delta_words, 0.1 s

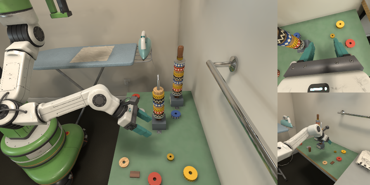R -9 484 392, 72 69 -6, -9 1 -100, 65. Base. Camera 640, -6 62 78, 100 9 0

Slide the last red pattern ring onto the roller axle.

R right 3 down 32 near 43 cw 4 B500500500
